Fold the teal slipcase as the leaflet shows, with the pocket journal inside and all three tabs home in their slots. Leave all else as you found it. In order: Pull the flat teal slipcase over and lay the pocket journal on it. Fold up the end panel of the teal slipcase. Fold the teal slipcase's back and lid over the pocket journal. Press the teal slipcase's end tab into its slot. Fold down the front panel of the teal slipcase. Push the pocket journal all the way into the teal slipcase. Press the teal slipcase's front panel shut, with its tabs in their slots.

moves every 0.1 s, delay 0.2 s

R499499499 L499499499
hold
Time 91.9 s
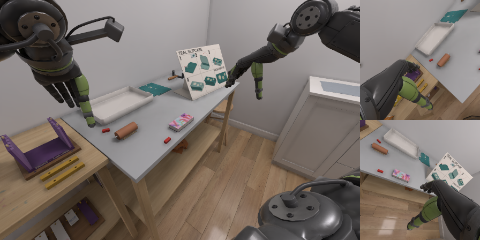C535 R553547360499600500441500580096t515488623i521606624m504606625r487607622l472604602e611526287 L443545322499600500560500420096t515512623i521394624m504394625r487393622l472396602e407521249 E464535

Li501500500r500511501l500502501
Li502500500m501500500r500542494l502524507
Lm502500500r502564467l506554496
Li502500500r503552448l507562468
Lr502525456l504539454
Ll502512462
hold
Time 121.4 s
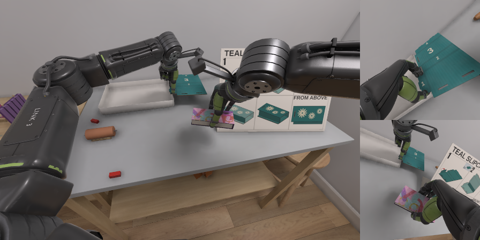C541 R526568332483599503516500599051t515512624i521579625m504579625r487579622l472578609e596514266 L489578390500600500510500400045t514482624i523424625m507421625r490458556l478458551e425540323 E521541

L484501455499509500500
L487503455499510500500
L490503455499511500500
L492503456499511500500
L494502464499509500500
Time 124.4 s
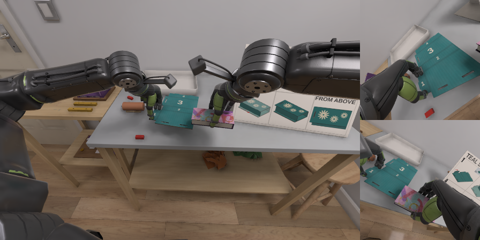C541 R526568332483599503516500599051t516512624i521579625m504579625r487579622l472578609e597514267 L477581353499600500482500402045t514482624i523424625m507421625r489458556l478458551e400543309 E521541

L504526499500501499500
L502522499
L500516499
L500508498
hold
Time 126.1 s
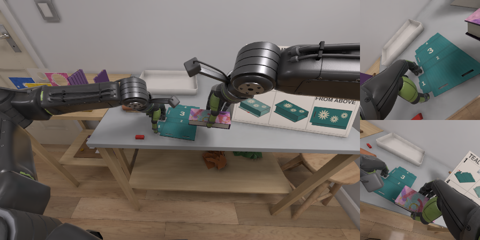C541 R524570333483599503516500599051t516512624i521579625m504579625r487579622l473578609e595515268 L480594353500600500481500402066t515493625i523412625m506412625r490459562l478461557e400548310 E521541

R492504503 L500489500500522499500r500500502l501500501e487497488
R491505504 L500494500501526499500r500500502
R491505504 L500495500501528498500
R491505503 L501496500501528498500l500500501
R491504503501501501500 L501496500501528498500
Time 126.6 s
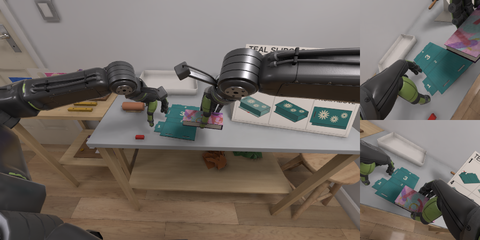C541 R519573336483599503517500599051t516512624i521579625m504579625r487579622l473578609e589516273 L480586353502600501447502415071t515496625i523411626m507410625r490460566l479461559e395547304 E521541

R492504503 L501496500501529498500
R493504503 L500495500501529498500
R494503502 L500495500501528498500
R494502502 L501496500501528498500
R495502502500501500500 L501496500502528498500
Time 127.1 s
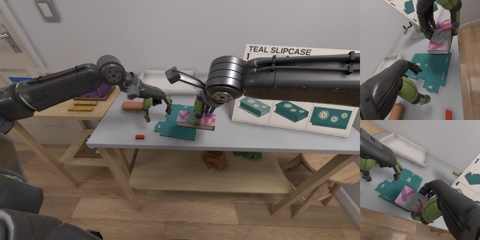C541 R514576338483598503518500598051t516512624i521579625m504579625r487579622l473578609e585518276 L480584354506600501411506454071t515496625i523411626m507410625r490460566l479461560e394549303 E521541

R496502501 L501496500502526499500
R497501500 L500496500501522499500
R498501500e495498501 L500497499501516499500e508498507
R498500500 L500498499501510500500
L501498499500505500500
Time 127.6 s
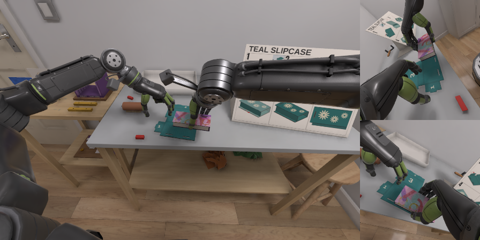C541 R511578339483598503519500598051t516512624i521579625m504579625r487579622l473578609e583518277 L480583355509600500400509498071t515496625i523411626m507410625r490460566l479461560e399550308 E521541

hold
R500499499
hold
hold
Lt500501500i499497500m499506499
Lt500506500i497492500m498522491
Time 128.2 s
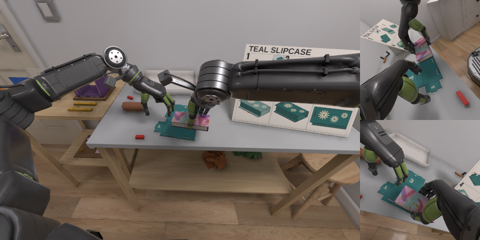C541 R511578340483598504519500598051t516512624i521579625m504579625r487579622l473578609e582518277 L480583355509600499401509505071t515496625i523411626m507410625r490460566l479461560e399550309 E521541

Lt500512499i494487499m499542469
Lt500514498i493487498m501538455
Lm502522460
Lm501506478
hold
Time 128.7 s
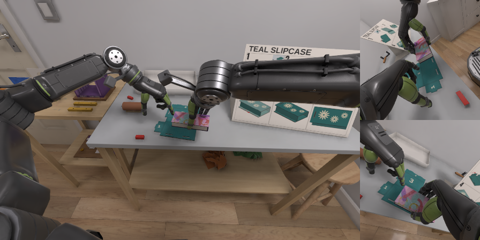C541 R511578340483598504519500598051t516512624i521579625m504579625r487579622l473578609e582518277 L480583355509600499401509505070t515510623i516395624m506456582r490460566l479461560e399550309 E521541

Lm500500498
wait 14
Rt502544487m500487497r501492498l499497501
hold
hold
hold
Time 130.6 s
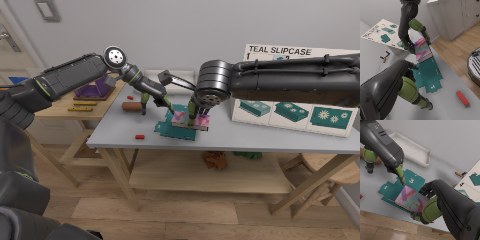C541 R511578340483598504519500598051t517512624i521579625m504579625r488578621l472577609e582518277 L480583355509600499401509505071t515512623i515394624m506456574r490460566l479461560e399550309 E521541

Rt500544487m500488497r501493499l501499500
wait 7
Rt499543487i500477495m501488497l500499500
hold
hold
hold
hold
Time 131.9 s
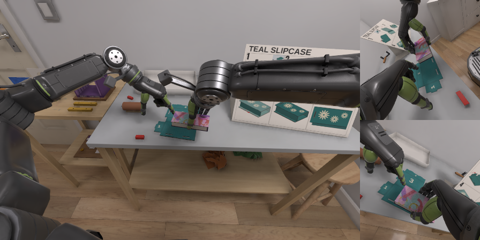C541 R511578340483598504519500598051t516512624i521579625m504579625r488578622l472578609e582518277 L480583355509600499401509505071t515512623i515394624m506456574r490460566l479461560e399550309 E521541

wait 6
R501502499 L500502499t500485501i499516501
R500505499500499500500 L500506499t500483499i499518498
R500508500 L501509499t500485497i500515496
R500510500 L501511500500501500500t500489491i501514483
R499512500500499500500 L500513500t501489484
R499513500 L501514500t501492488i500503493
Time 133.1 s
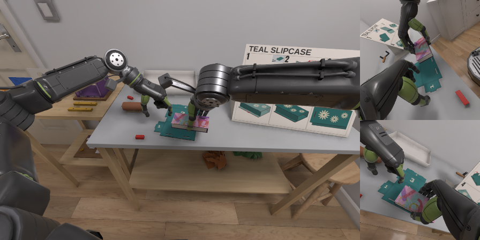C541 R511581340483598503518500598051t516512624i521579625m504579625r488578622l472578609e582520278 L480586355509600499401509505044t515494622i515413621m506456574r490460566l479461560e399551309 E521541

R499512500 L501515499t500496492i500501497
R500511500500499500500 L501515499t499499500i500502499
R501510499t498544487l501499500 L500513499501501500500t500493500i502510496m500500497r500500498l500500498
R501510499 L500510499t500497499i500502500m500500499r500500499l500500499
R500508499 L500508499t501500498i500498500m500500501r500500501l500501500
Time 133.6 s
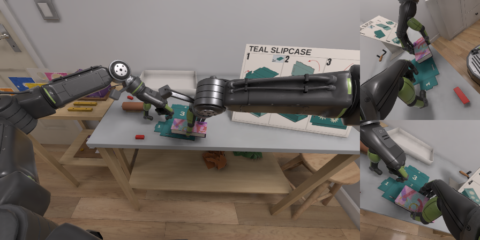C541 R510588341483599503516500599051t516512624i521579625m504579625r488578622l472578609e582524280 L481595355509600499401509506030t516485609i516423608m506456574r490460566l479461560e399554309 E521541

R500507499e498502502 L501508499t500503498m500500502r500500501
R500507499e498501501 L501508499t500502499m500500501
R501506499 L501507499
R501505499t501543487r500493499l500498500 L500506499
R500504499 L500504499l501499500
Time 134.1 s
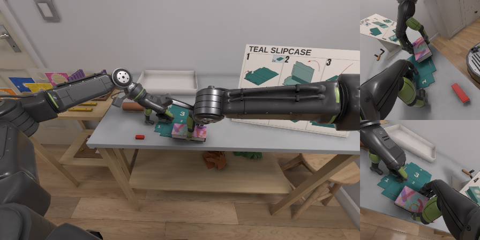C541 R510594341483599503516500599052t514512624i521578625m504579625r488579622l473579609e581526281 L481600356509600500401509507029t516483607i516423608m506456574r490460566l478462559e399556309 E521541

L500504499
hold
hold
hold
Lt500501501
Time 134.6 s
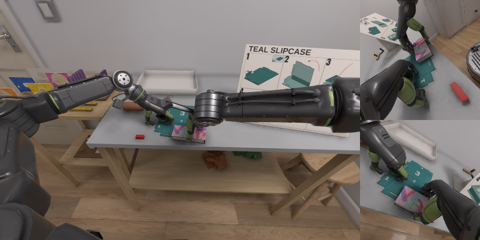C541 R510595341483599503516500599052t514512624i521578625m504579625r487579622l473579609e581527282 L480601356508600500401508507028t516483607i516423608m506456574r490460566l479461559e399556309 E521541

L501505499
L501507499
L500499499500500500500t500502501
Rt502544487l500498500
Lt500502500
hold
Lt499500500
L501500499
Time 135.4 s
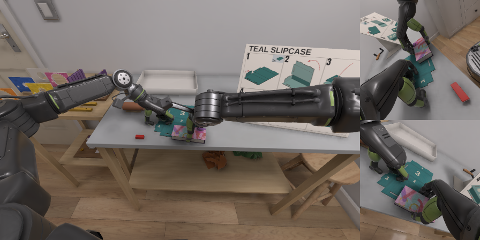C541 R510595341483599503516500599052t515512624i521578625m504579625r487579622l472578609e581527282 L480601356508600500401508507029t516484607i516423608m506456574r490460566l479461559e399556309 E521541

hold
R501502499 L500499497499500500500
R501505499 L499499496
R500506499 L501499497
R500508499 L504499498
Rt503544486l500498500 L506499498t501500499
L507499499
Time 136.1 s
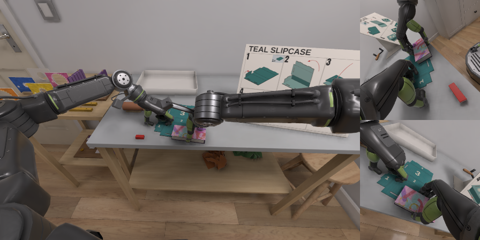C541 R510596341483598503516500599051t515512624i521578625m504579625r487579622l472578609e581527282 L480601355508600499401508506029t515484607i516423608m506456574r490460566l479461559e399556309 E521541

Rt503546486i500477495 L506498499
Rt503547485i500476495r501493499l500497500 L505497499
Lt500499500
hold
hold
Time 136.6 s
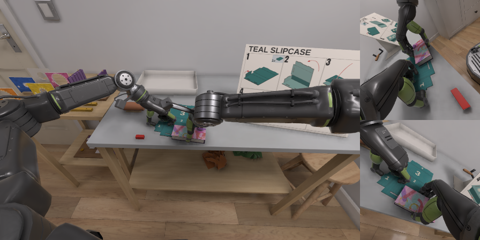C541 R510596341483598503516500599051t515512624i521578625m504578625r488578622l472578609e581527282 L483600355508600499401508506030t516485607i516423608m506456574r490460566l479461559e400556310 E521541

Lt500498499
hold
R500508498 L503497499500500498500
R500510498 L504495499500500495500t500497498
L504492499500500492500
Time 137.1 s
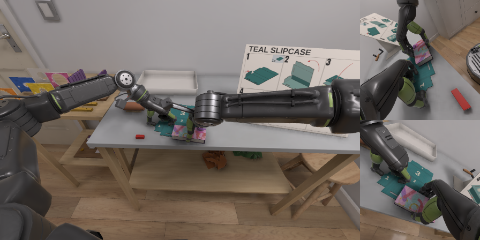C541 R510596341483598503516500599051t516512624i522578625m504578625r488578622l472578609e581527282 L483600355509600499401509506030t516485608i516423608m506456574r490460566l479461559e400556310 E521541

L504490498499500489500
L505489498498500486500t501496498
L507489498498500485500
L508491498499500487500t501496498
L510493497499501489500
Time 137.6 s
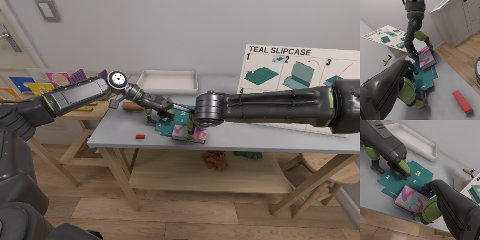C541 R510596341483598503516499599051t516512624i522578625m504578625r488578621l472578609e582528282 L484596355527596499404527506030t515484607i516423608m506456574r490460566l479461559e397558307 E521541

L511496496499501491500
L512499497499500494500
Rt503547484r500494499l500497500 L511501497t501501500
L511503497t501503501
L511505497t501504501
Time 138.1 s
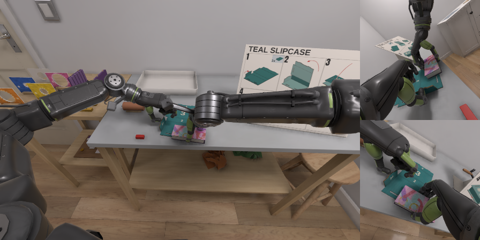C541 R510596342483598503516499599051t516512624i522578625m504578625r488578621l472578609e581528283 L488591354542591498409542506025t516479605i516423608m506456574r490460566l479461559e396560306 E521541

R500510499 L510507498t501505501
L509508498t501505501
L508506498t501503501
L506506498
L505505499e502499502
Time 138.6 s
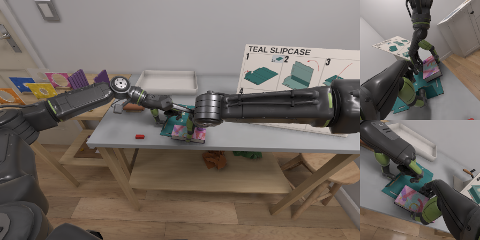C541 R510596342483598503516499599051t516512624i522578625m504578625r487578621l472577609e581528283 L493593353542591498409542506029t516483607i516423608m506456574r490460566l479461559e397561307 E521541

L503504500t500501500e501498501
hold
L499497501
L495490502
L490486503t500500499
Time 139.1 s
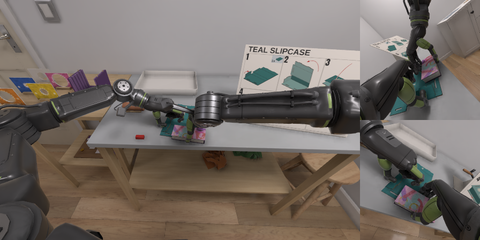C541 R510596342483598503516499599051t516512624i522578625m504578625r487578621l472577609e581528283 L494595352542591497409542506030t517485607i516423608m506456574r490460566l479461559e398561308 E521541

L487486503500500501500t499499499
L485489504500500504500
L484492504500500507500
L488494503500500507500
hold
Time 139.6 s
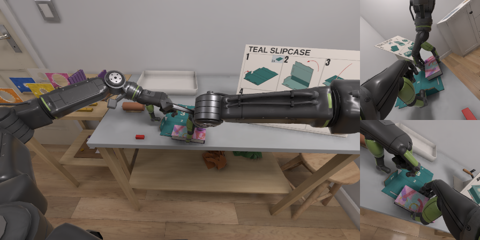C541 R510596342483598503516499599051t516512624i522578625m504578625r487578621l472577609e581528283 L486589354537593498407537506029t516484607i516423608m506456574r490460566l479461559e396558306 E521541

hold
hold
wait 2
L501500501
L501501501
hold
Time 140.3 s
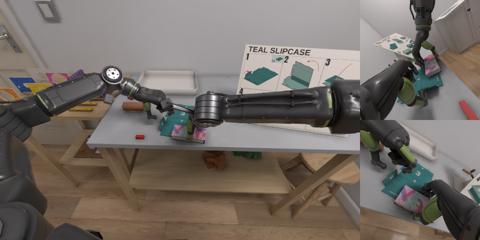C541 R510596342483598503516499599051t516512624i522578625m504578625r487578621l472577609e581528283 L485589354534594498406534506029t516484607i516423608m506456574r490460566l479461559e396558306 E521541

hold
hold
R500502498 L510500507500498503500
R502494499 L520500515500495507500
R509492503 L530500521500492510500e526490523
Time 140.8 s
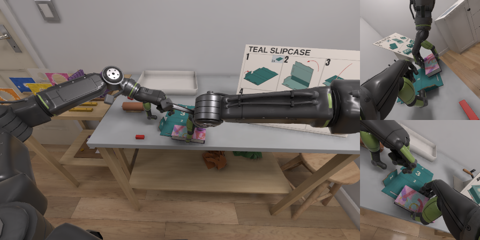C541 R510596341483599503516500599051t517512624i522579625m504579625r487578621l472577609e581528282 L486589356533594498406533505029t516484607i516423608m506456574r490460566l479461559e397558307 E521541

R519493506 L535499525500489512500e535487527
R524496507 L538498527499488513500e542485527
R524498508500501500500 L539499528499488513500e546484525
R521499508t502546485i499475494l500497500 L538501528500488513500e551483523
R518499506 L536503528500489513500
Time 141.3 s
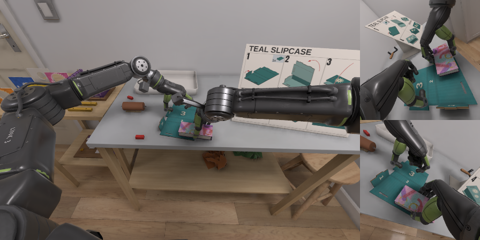C541 R518593344483599503516500599051t517512624i522579625m504579625r487578621l472577609e586527280 L502589368514599499402514488029t516484607i516423608m506456574r490460566l479461559e412552318 E521541

R511499503 L527509528499489512500
L518515526499490510500
L510516521499492507500
L505514514499494505500
Rt501545486i499476495l500497500 L502508507500496503500
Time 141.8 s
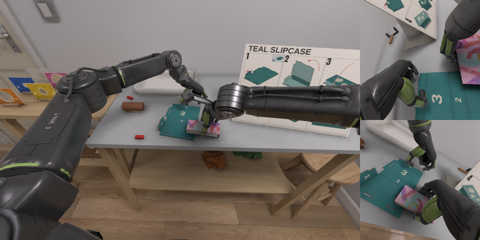C541 R524594346483599502517500599051t517512624i521579625m504579625r487578621l472577609e589528278 L516595384492600497406492468029t516484607i516423608m506456574r490460566l479461559e442547328 E521541

hold
hold
hold
hold
hold
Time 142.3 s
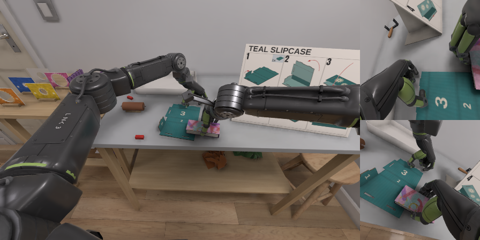C541 R524594346483599503517500599051t517512624i520579625m504578625r487578621l472577609e589528278 L516598386490599496407489464029t516484607i516423608m506456574r490460566l479461559e445548328 E521541

hold
Rt500546485l500497500 L500498498
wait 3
R500500498 L499503498500501500500
R499502497 L498507498
R499505497 L498507499
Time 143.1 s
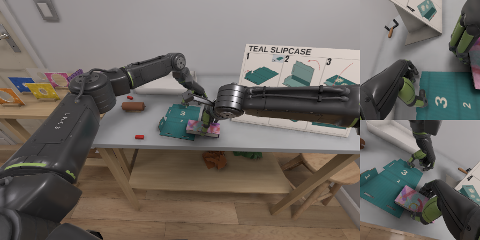C541 R523594346483599503517500599051t517512624i520579625m504578625r487578621l472577609e589528278 L516598386490599496407489465029t516484607i516423608m506456574r490460566l479461559e445548328 E521541

R500507498 L500504498
R501507499 L500502497
R501508498 L500500495
Rt499546485l501497500 L499500495
L499499495
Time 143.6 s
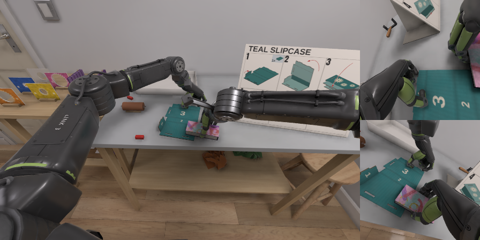C541 R523596346483598503517500599051t517512624i520579625m504578625r487578621l472577609e590529279 L515600386490599496407490465029t516484607i516423608m506456574r490460566l479461559e444550329 E521541

L499498496500501500500
L500496496i500502499
Li500503499
Li501505498
hold
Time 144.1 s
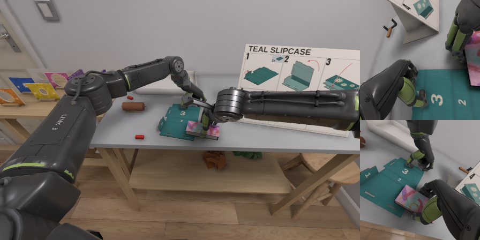C541 R523596346483598503517500599051t517512624i520579625m504578625r487578621l472577609e590530279 L515599385490599497407490465031t516484607i515419608m506456574r490460566l479461559e442549328 E521541

Li501506498
Li501506499
hold
L502499497i501506499
Li501506499
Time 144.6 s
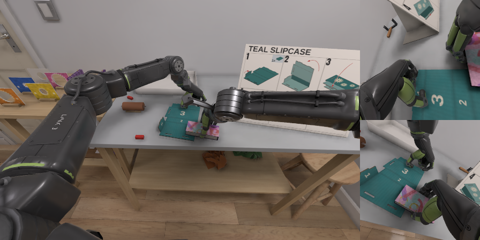C541 R523596346483598503517500599051t516512624i520578625m504578625r487578621l472577609e590530279 L515599385490599497407490465030t516484607i516421608m506456574r490460566l479461559e442549328 E521541

R501508499 L501496497
R501509499 L501487496499501501500
R501510499t503546486e498502502 L501479494499501502500i501506499e504486499
L500475492499501503500
L499473489498502504500
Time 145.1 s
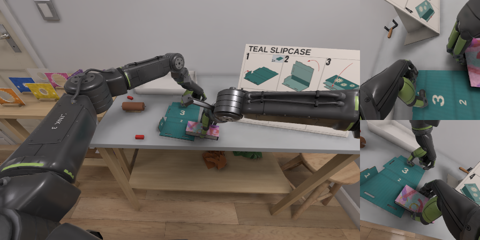C541 R523596346483598503517500599051t516512624i520578625m504578625r487578621l472577609e590530279 L515596384490599496407489465029t516484607i516422608m506456574r490460566l479461559e443548329 E521541

L499473486498503505500
L498473483498506505500
L496473480498510505500
L495475477499514504500
L494477474499516503500i500503499e492488496
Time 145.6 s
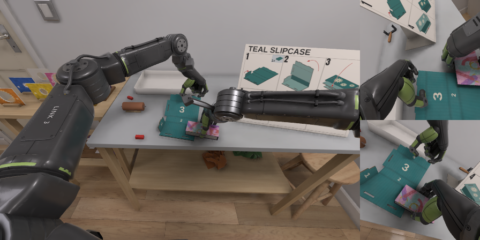C541 R523596347483598503517500599051t517512624i520578625m504578625r487578621l472576609e589529279 L513581379482598495406481470028t516484607i516424607m506456574r490460566l479461559e444540328 E521541

L493480473499516503500i500501499e491489496
L493484474497516502500e493492497
L494489475495515500500i501500500
L495493478493514499500i500499500
L496496482492513500500
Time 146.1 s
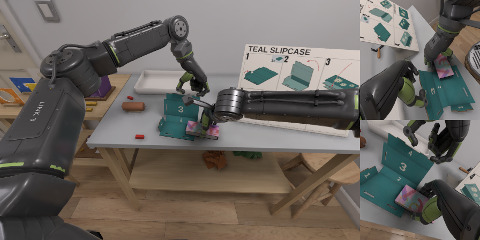C541 R523596347483598503517500599051t517512624i520578625m504578625r487578621l472576609e589529279 L510571364477597498403477502028t516484607i516425607m506456574r490460566l479461559e439534326 E521541

L498498488492510500500i499499500
L500499493494507500500i500499501
hold
L500500499
Li500499501
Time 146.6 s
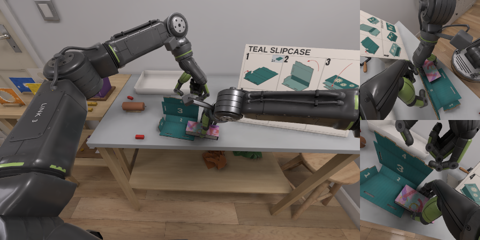C541 R523596347483598503517500599051t517512624i520578625m504578625r487578621l472576609e589529279 L509570358476597491404478520028t516484607i516424607m506456574r490460566l479461559e440535327 E521541

hold
L499500500499501500500
L498500501497505500500
L497505502497507499500i499498500
L496516505498506496500i500499500
L495525507499503493500
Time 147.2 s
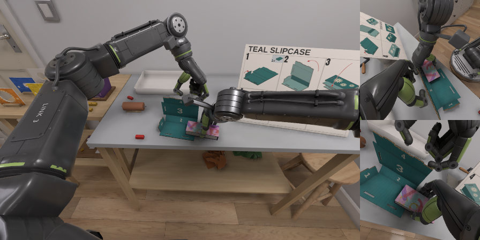C541 R523596347483598503517500599051t517512624i520578625m504578625r487578621l472576609e590529279 L508570358476597490405479523029t516484607i516423608m506456574r490460566l479461559e442536327 E521541

L495529507501501493500
L495526503503500493500e481513499
L495519495505500494500
L494512487507499495500
L493508480508499495500
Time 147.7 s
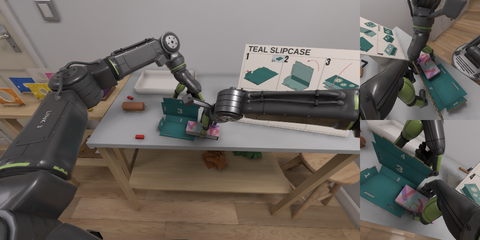C541 R523596347483598503517500599051t517512624i520578625m504578625r487578621l472576609e589529279 L506582361486599491405489528029t516484607i516422608m506456574r490460566l479461559e436544327 E521541

L490507478506499496500i500501500
L485510483503499498500
L481512492501499498500
L475510501
L471506506499499498500
